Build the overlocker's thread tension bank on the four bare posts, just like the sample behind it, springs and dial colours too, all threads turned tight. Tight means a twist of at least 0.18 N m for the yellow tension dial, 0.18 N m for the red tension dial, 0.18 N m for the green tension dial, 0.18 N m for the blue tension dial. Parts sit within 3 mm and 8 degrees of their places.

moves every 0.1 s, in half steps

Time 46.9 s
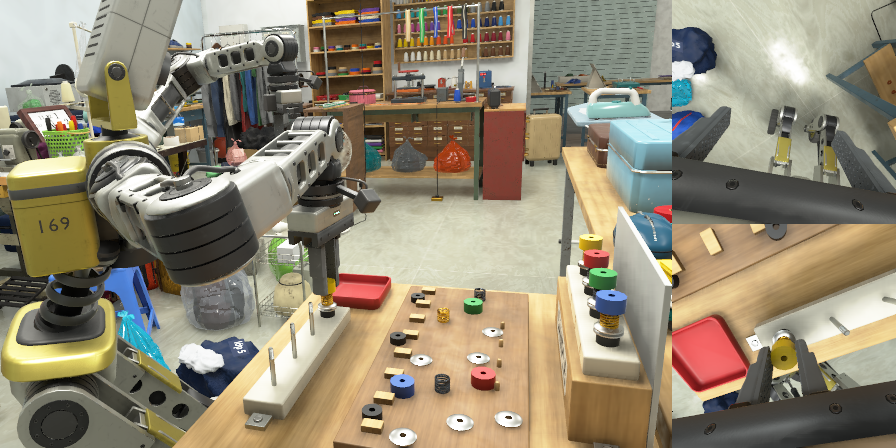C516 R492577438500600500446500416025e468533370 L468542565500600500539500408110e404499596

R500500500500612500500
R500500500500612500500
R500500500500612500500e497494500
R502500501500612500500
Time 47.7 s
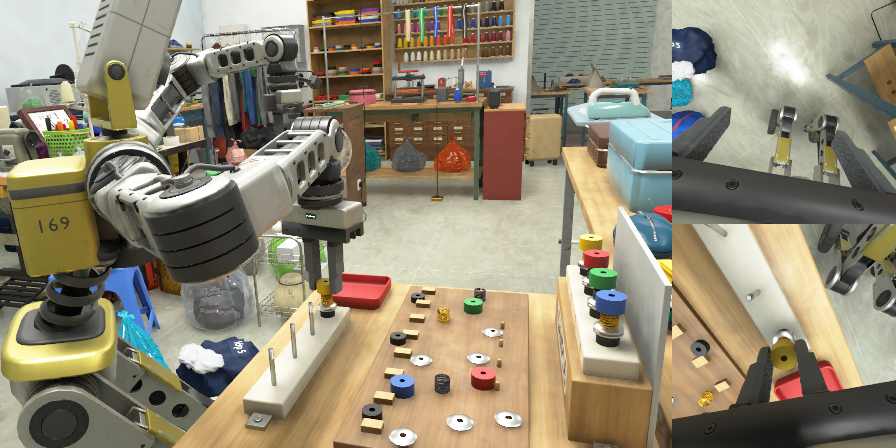C516 R491577438500600500421500562025e468532370 L468542565500600500539500408110e404499596

R502500501500612500500
R502500501500612500500
R502500501500612500500e497494500
R503500500500612500500
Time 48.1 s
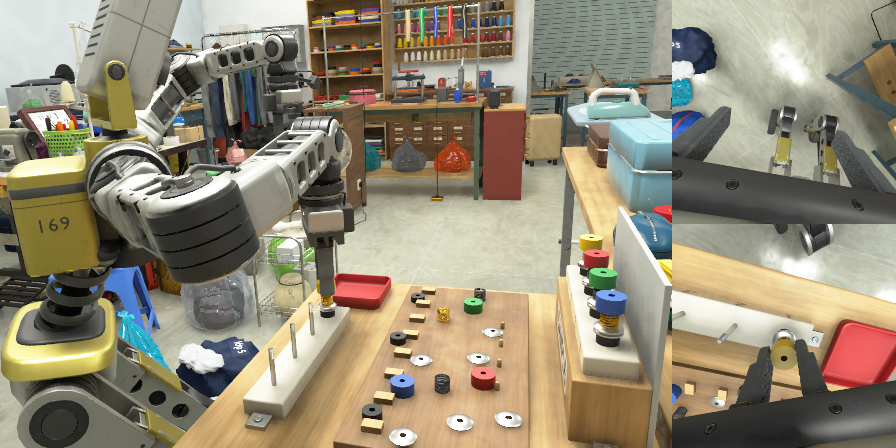C516 R491577438500600500493500600025e468532370 L468542565500600500540500408110e404499596

R503500500500612500500
R503498500501612498500
R503498500501612498500
R503498500500612500500
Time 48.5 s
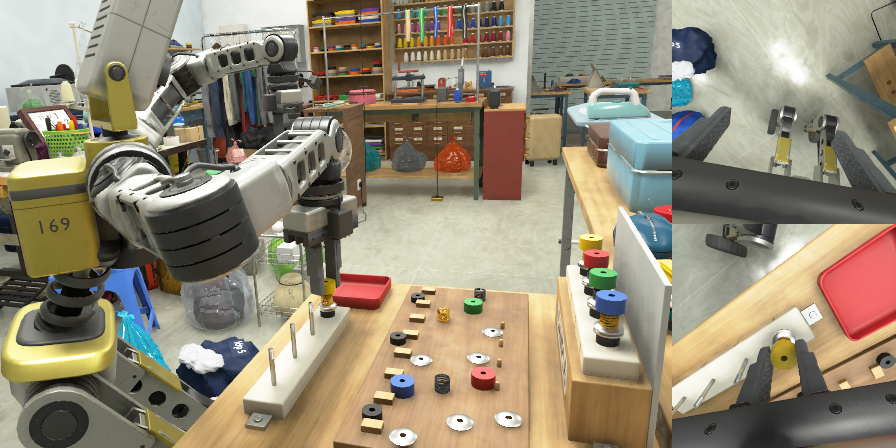C516 R491577438500600500569500572025e468532371 L468542565500600500539500408110e404499596

R503498500500612500500
R501498498500606500500
R501498498500566500500
R501498498500524500500
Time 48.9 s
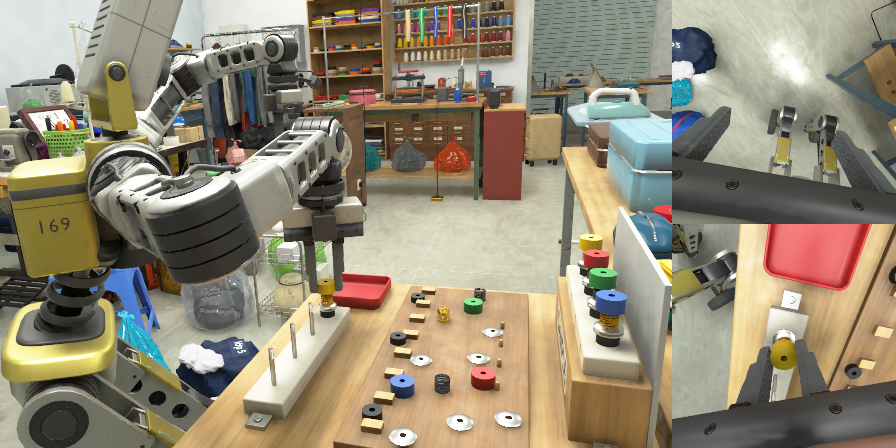C516 R492577438500600500599500511025e468533370 L468542565500600500539500408110e404499596

hold
hold
R501498498500454500510
R501498498500406500500
